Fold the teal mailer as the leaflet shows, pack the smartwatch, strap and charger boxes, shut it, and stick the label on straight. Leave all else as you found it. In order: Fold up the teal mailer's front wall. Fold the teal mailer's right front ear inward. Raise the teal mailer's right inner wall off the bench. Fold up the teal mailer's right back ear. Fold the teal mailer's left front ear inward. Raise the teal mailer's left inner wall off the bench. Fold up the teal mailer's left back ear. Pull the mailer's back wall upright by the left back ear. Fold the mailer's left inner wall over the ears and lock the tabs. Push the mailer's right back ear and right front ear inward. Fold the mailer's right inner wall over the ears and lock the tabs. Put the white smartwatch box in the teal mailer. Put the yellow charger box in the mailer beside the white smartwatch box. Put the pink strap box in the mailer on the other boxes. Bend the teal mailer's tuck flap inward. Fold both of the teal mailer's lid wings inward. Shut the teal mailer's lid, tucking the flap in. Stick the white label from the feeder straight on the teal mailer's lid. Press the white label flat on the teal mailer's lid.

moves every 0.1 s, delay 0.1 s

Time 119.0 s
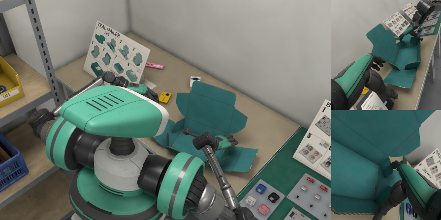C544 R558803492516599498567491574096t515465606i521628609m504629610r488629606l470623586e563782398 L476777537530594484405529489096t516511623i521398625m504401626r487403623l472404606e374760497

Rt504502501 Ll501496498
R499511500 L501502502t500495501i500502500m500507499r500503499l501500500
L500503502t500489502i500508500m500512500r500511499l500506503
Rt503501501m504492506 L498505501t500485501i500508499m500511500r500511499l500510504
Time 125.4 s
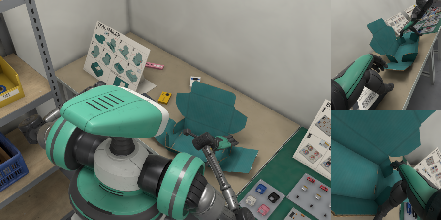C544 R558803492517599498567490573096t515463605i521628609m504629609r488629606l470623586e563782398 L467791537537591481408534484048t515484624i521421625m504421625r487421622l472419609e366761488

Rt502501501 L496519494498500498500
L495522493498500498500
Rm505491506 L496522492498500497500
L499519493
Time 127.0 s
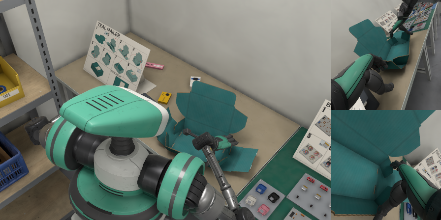C544 R558803492517599498567490574096t515464605i521628609m504628609r488629606l470623586e563782398 L480793526529594484404529498049t515484624i521420626m504421625r487421622l472419609e373765492

L527490493504508501500
L528492492504509501500
L527494493503509501500
Rm504491506 L523496495502507501500i500500499
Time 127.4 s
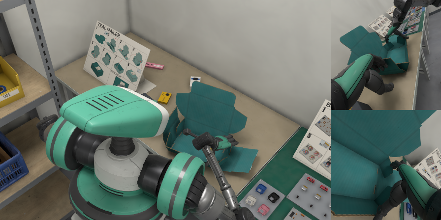C544 R558803492517599498567490573096t515463605i521628609m504628609r488629606l470623586e563782398 L490789522525596486404527511049t515484624i521420626m504421625r487421622l472419609e384768498

L516499497502505500500i500501499
L509500499
Rt502502501 L504500501500501500500i500501500
hold
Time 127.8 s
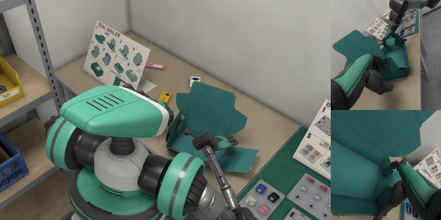C544 R558803492517599498567490573096t515464605i521628609m504628610r488629606l470623586e563782398 L494789521525596487405527515048t515484624i521421625m504422625r487421622l472419609e388769499

hold
hold
R499510501497501504500
R498510503497503505500
R496510505498506505500
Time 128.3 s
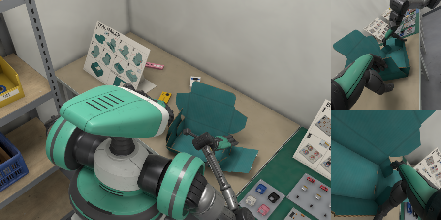C544 R557803492516599498569490572096t513464605i521628609m504628610r488629606l470623586e562782398 L494788521525596486405527515048t515484624i521421625m504422625r487421622l472419609e388769499

R495510506499509506500
R494510507500511506500
R495510508500511506500m504492505
R495510508501511506500t505502502
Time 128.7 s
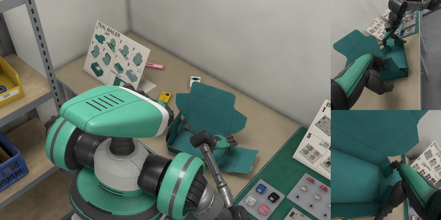C544 R555803494511599500578491561096t513463605i521628609m505628610r488629606l470623586e559785403 L494788521525596486405527515048t515484624i521421625m504422625r487421622l472419609e388769499

R495510509501511506500
R495511508501511506500t506502502
R495510508501511505500t505503502m503491505
R496510507501508505500
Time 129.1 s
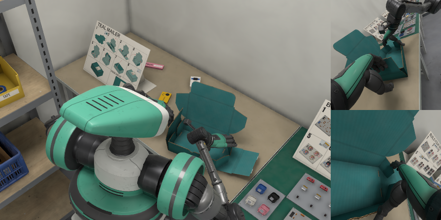C544 R554803497508600504587491548096t513463605i521628609m505629610r488629606l470623586e554788407 L494788521525596486405527515048t515484624i521421625m504422625r487421622l472419609e388769499

R496510506500505504500
hold
R497510503498501503500t506501501m502491505
Rt507501501
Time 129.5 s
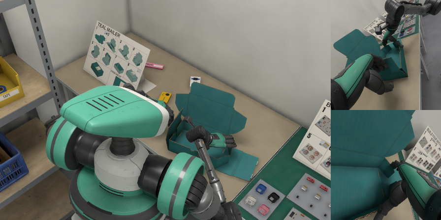C544 R553803498506600506590492543096t513465606i521628609m505629610r488629606l470623586e553788408 L494788521525596486405527515048t515484624i521421625m504422625r487421622l472419609e388769499

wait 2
R497511502t507500500
R497511501
R497512501
R497513500t506500500
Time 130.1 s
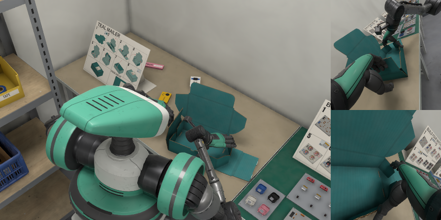C544 R553803498506600506590492543096t515465606i521628609m504629610r488629606l470623586e552788408 L494788521525596486405527515048t515484624i521421625m504422625r487421622l472419609e388769499

R497513500
R497513500m503491504
Lm500499500
Rt503501500
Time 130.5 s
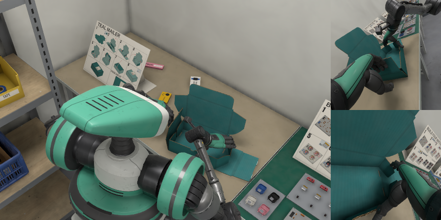C544 R553803498506600506590492543096t516463605i521628609m503628610r488629606l470623586e552789408 L494788521525596486405527515048t515484624i521421625m504422625r487421622l472419609e388769499

Rt502501501
Rt502502501m504493504
Rt502502501m504494504
Rt501502502 L502501501
L506501501502502501500
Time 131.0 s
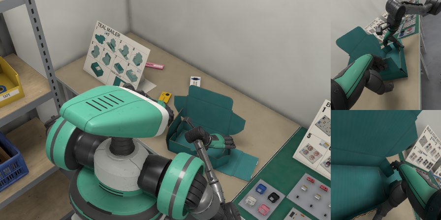C544 R553804497506600506590492542096t516463605i521628609m503627610r488629606l470623586e552789408 L494788521525596486405527515048t515484624i521421625m504421625r487421622l472419609e388769499

R500511501497498502500t501503502m504495505 L512500499504503502500
R500511501497497502500 L519499498505505503500
R500511501498497503500m505494505 L523499496506506504500
Rm506493504 L524500495506506506500
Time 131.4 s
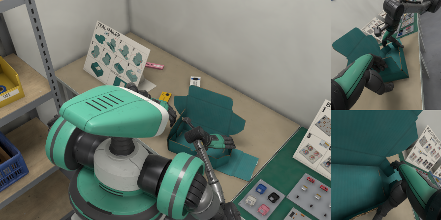C544 R552804497507600506590491543096t516463605i521628609m502630610r488629606l470623586e552789407 L499788520522597490405523522048t515484624i521421625m504421625r487421622l472419609e394769502

Rt500503502m507492504 L523503493505504507500
R500509502m507491505 L522507493504501509500
Rt500504502m507490505 L519511493503500510500
L516515494503500510500i500497501
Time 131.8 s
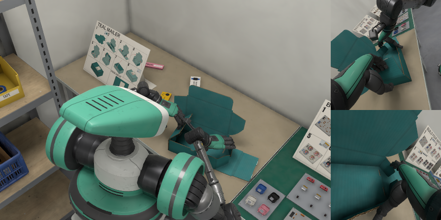C544 R552804497507600506590491543096t515463605i521628609m503631609r488629606l470623586e552789407 L507789517511599497404511527047t515484624i521425625m504421625r487421622l472419609e405768506

Rm507490505 L513517495502500508500i500496501m500501500
Rt501503502 L510518497501500506500i500495501
L506518500501500504500i500495501
L503519501i500495501
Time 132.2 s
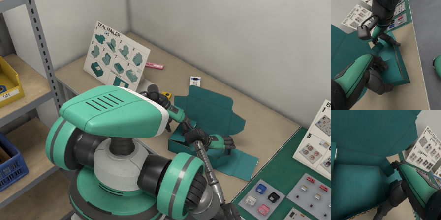C544 R552804497507600506590491543096t515464606i521628609m504629609r488629606l470623586e552789407 L511795515501600499404501527047t515484624i521423625m504422625r487421622l472419609e410768507

Rm506491506 L501518502
L501515502i500498500
L501512502i500502499m500498501
Le498499501
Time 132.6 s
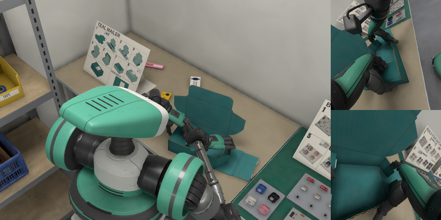C544 R552804497507600507590491543096t515464606i521628609m504629609r488629606l470623586e552789407 L511800515500600500404500527048t515485624i521419626m504424624r487421622l472419609e410770505

Rt500503502 Lm500497501
hold
Lm500498501
Li500501500m500500501r500502500l500502500
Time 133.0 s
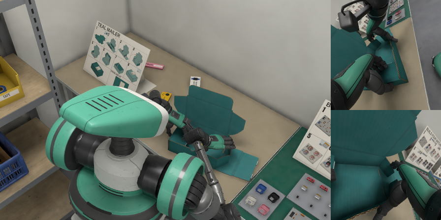C544 R552804497507600507590490543096t515464606i521628609m504629610r488629606l470623586e552789407 L511801515500600500404500528048t515485624i521421625m504422625r487421622l472419609e410769506

L500504503i500505500m500504501r500505500l500506500
L500505504
L499508507i500505500m500505500r500505500l500505500
Rt500502502 L499510508i500501500m500503499
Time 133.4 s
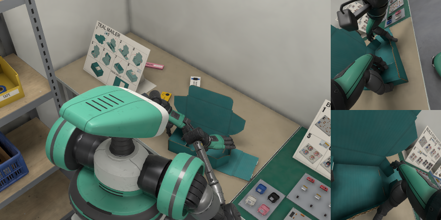C544 R552804497507600507590490543096t515464606i521628609m504629610r488629606l470623586e552789407 L511802515500600500404500528045t515485624i521427625m504424626r487426622l472425609e410769506

Rt500502501 L499511510t500492500i500503500m500503499r500504500l500503500
L499511510t500492499r500501500
L499512509t500492500i500503500m500502500l500499500
L499513507t500495500i500503500m500503500l500499500
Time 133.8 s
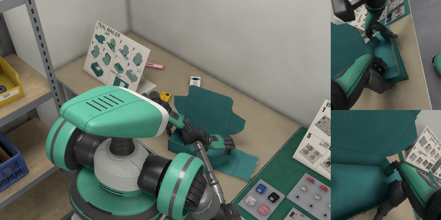C544 R553804497507599507590490543096t514464605i521628609m504629610r488629606l470623586e552789407 L511806518500600500404500528034t515477624i521429625m504426625r487427622l472427609e409770505

L499514506t500496500i500503500m500503500l500504500
L499514504t500496499i500504499m500504500l500507500
Rt501503502 L500513503t500496499i500504499m500504500
L500510503m500504500l500501500
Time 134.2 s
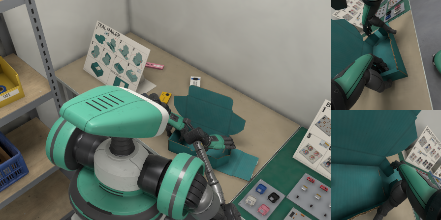C544 R553804497508599507590490543096t514464605i521628609m504629610r488629606l470623586e552789407 L510810519500600500404500528026t515473623i521434624m504430625r487428622l472431609e409771504

L501507502t500496500i500503500r500501500l500501500
L501504502t500497500i500501500
Rm505491506 Lt500499500
Rt501503502
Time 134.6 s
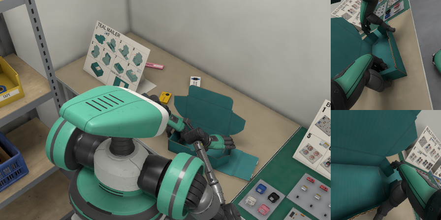C544 R552804497507599507590490543096t514464605i521628609m504629610r488629606l470623586e552789407 L510812519500600500404500528023t515472624i521436624m504432625r487429622l472431609e409771504

Lt501500500
Rm505490505 Lt501500500
Lt501497499i500501500
L500502502t502487497i500506499m500504499r500502500
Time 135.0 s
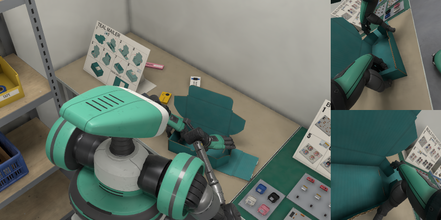C544 R552804497507599507590490543096t514464605i521628609m504628610r488629606l470623586e552789407 L510812519500600500404500528024t515473624i521436624m504432625r487429622l472431609e409771504

L499502503t502484496i500507499l500502500
L498501503t502485496i500507498m500504499r500502500
L498501502t501486496i500507498m500505499r500502500l500503500
Rt502503502m505492505 L498501502t501487496i500506498m500505499r500503499
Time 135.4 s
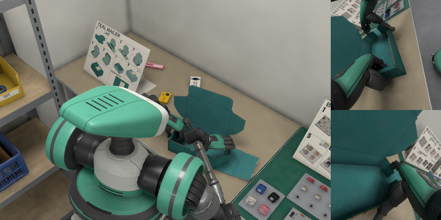C544 R552804497507600507590490543096t514464606i521628609m505627610r488629606l470623586e552789407 L509812519499600500404500527010t516465622i521441623m504437624r487431621l472433609e408771504

L499500502t501488496i499506498m500504499l500504500
Rm504494504 L499500501t500489496i499507498m500504499r500502500l500504499
Rt501500500 L499500502t500488496i499508498m500505499
Rt501500500m503495504 L499501502t501487495i500509497r500501500l501505499
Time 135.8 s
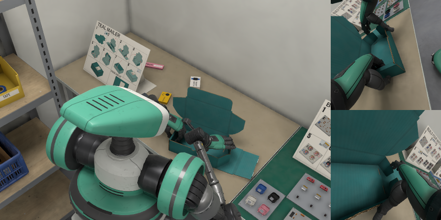C544 R553804497507600506590491544096t515465607i521628609m505627611r488629606l470623586e553789407 L508812519500600500404500528006t516462622i520443624m504439624r487434621l472434609e407771504

Lt501485495i500510497m500506498r500502500
Rt501500500 Lt501484494i500511497m500507498r500503500
Rm503495504 Lt501482493i500512496
Rm503495504 L499502502t501480492i499513495m501509497r500503499
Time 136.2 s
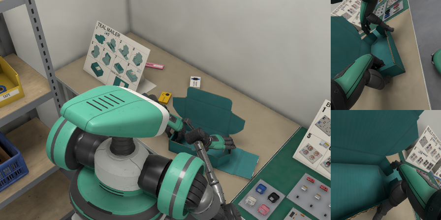C544 R553804497507600506590491544096t515465606i521628609m505628610r488629606l470623586e553789407 L508812519500600499404500528005t516462622i521443624m504440625r487436621l472435609e407771504

Rt500499500m502495503 L499503502t501479491i499514494m501509496r500503499
L499505502t502478490i499515494m500510496l501505499
L499506502t502477490m500510496
L498508502
Rt500501501 L498510503t502476489i499515494
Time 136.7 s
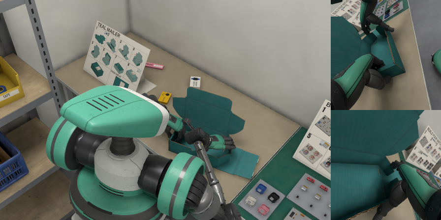C544 R553805497507600506589491544096t515464606i521628609m504629610r488629606l470623586e552789407 L508812519500600500404500528004t516462623i521444624m504441624r487437621l472436609e407771504

L498511503
Rt500501501 L498513503
Rt500501501 L498514503
Lt503474488m500508497r501503500l501502500
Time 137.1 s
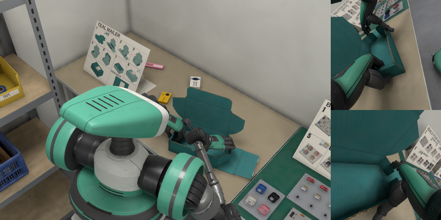C544 R553805497507600506589491544096t515465608i521628609m504630610r488629606l470623586e552789407 L508812519501600500404501528004t516462622i520444624m504441624r488437621l472435609e407772504

Rm502493504
Rm502492503
hold
Lr500504499
Rm502493504
hold
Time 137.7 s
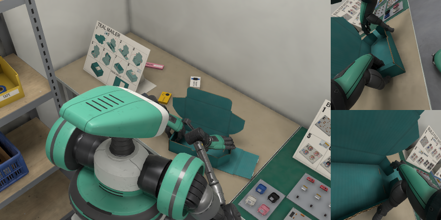C544 R553805497507600506589491544096t515465608i521628609m505629609r488629606l470623586e552789407 L508812519501600500404501528004t516462622i520444624m504441624r488438621l472435609e407772504

Rm502493505 L498514503
L498513503t501486495i500507498m500504499r500502499l500501500
Rm501493505 L498512503t500499500i500501500m500501500r501500500l500499500
L498510502499498501500t500501500i500499500m500499500r500499500
L499505502499497501500t501502500i500499500m500499500r500498500l500498500
L499498501t501502500i500499500m500498500r500498500l500498500
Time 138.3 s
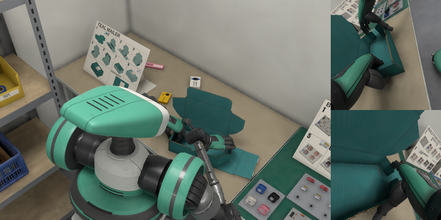C544 R553805497507600506589491544096t515465608i521628609m503629609r488629606l470623586e553789407 L508814519500600499404501527008t515464623i521442625m504439625r488436622l472433609e407772503

L500495501500498501500t501502500i500498500m500498500r500497500l500497500
Rm503492505 L501493501500498500500t500509501i500489500m500492500r500494500l500492500
L502491500t499516501i500481499m501489499r500487500l500489500
L503491500500499500500t499516501i500483500m501486499r500492500l501488499
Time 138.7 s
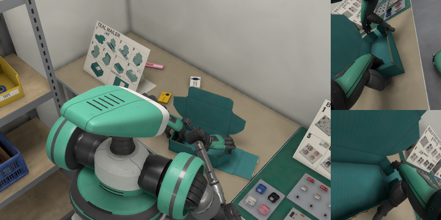C544 R553805497507600506589491544096t515465607i521628609m503629609r488629606l470623586e553789407 L508811519500600499403500525027t515473624i521431625m504430625r488427622l472425610e407771504

L504490500i500491500m501486499r500491499l500495500
L504490500i500499500l500499500
Rm504492505 L504490500i500501500m500500501r499496500
L505490500t500501500m499505501r499499500l500501500
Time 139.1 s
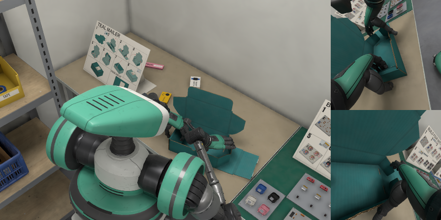C544 R553805497507600506589491544096t515465607i521628609m503629609r488629606l470623586e553789407 L510807519500600500403500524048t515483624i521422625m505417625r488418621l472420609e408770505

L506489500r500501500
Rm504491505 L506490499m500503500r500503500
Rt500501501 L506492500m500502500r500504500
L504495500
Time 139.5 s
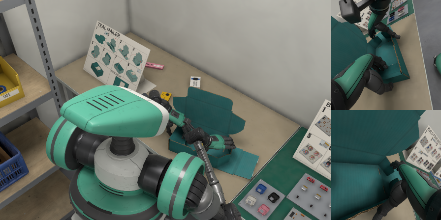C544 R553805497507600506589491544096t515465608i521628609m504629610r488629606l470623586e553789407 L512803518500600500403500524046t515483624i521423625m504422625r487420621l472420609e410769506

Lr500502500
hold
hold
hold
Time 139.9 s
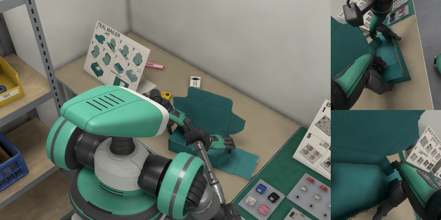C544 R553805497507600506589491544096t515465608i521628609m504629610r488629606l470623586e553789407 L512802518500600499403500524045t515483624i521423625m504423625r487422621l472420609e411769506

Rm504491505
L500501500
hold
Rt501501501
Rt501501500
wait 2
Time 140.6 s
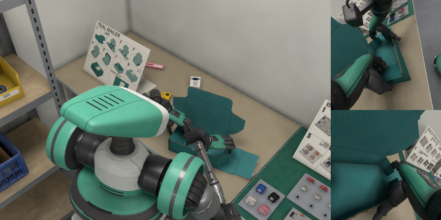C544 R553805497507600506589491544096t515465607i521628609m504629610r488629606l470623586e553789407 L512802518500600499403500524045t515483624i521423625m504423625r487422621l472420609e410769506

L500500501499500498500
L499499502499500495500
L498498502498500490500
R499505501 L497497502496500486500
L496497502495501484500
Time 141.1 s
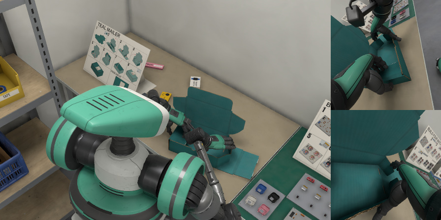C544 R553805497507600506589491544096t515465607i521628609m504629610r488629606l470623586e553789407 L512801518509600498403510524045t515483624i521423625m504423625r487422621l472420609e405771504

R499505502 L496497503495500484500
Rt500501501m504491504 L497497503496500483500
L497498502496500483500
Rt500500501 L497498502496501484500
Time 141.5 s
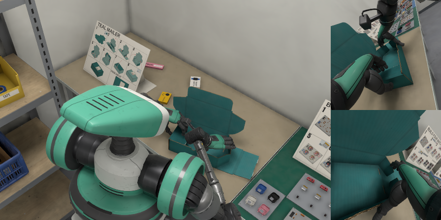C544 R553805497507600506589491544096t515466608i521628609m504627610r488629606l470623586e552789407 L511800518532594492408533523045t515483624i521423625m504423625r487422621l472420609e398776498

Rm503494504 L497498503496500485500
R500506501m503495504 L498499503496500488500
Rt501500500 L499500502497500492500
Rm503496504 L500500501499500496500
